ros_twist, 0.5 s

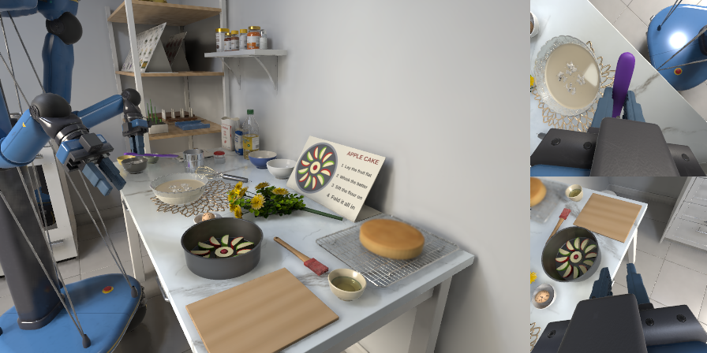R 481 -409 252, 65 -31 -70, -43 -90 0, 25. L 316 145 177, 16 -40 -90, -87 38 -32, 20. Base. Camera 816 -1052 502, 0 94 -34, 100 0 0

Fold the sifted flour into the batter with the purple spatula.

right_twist: {linear: {x: 0.000, y: 0.000, z: 0.000}, angular: {x: 0.00, y: 0.00, z: 0.00}}
right_gripper: {position: 0.025}
left_twist: {linear: {x: 0.179, y: -0.114, z: 0.180}, angular: {x: -1.21, y: 0.24, z: 0.70}}
left_gripper: {position: 0.000}
cmd_vel: {linear: {x: 0.000, y: 0.000}, angular: {z: 0.000}}
